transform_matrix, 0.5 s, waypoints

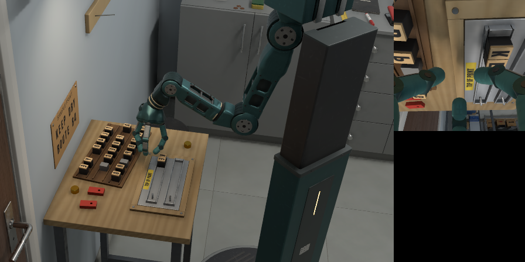R 298 327 72, -31 32 -90, -93 -28 23, 39, tips 0 -28 152, 24 14 152, -24 14 152. Base. Camera -946 1174 1239, 62 -53 -58, -61 -79 7
matrix: 0.175 -0.934 -0.311 0.298 -0.908 -0.275 0.317 0.327 -0.381 0.227 -0.896 0.072; gripper: 0.039; thumb: 0.000 -0.028 0.152; index: 0.024 0.014 0.152; middle: -0.024 0.014 0.152
base: 0.000 0.000 0.000

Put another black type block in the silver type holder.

matrix: 0.098 -0.955 -0.281 0.397 -0.920 -0.194 0.339 0.408 -0.379 0.225 -0.898 0.067
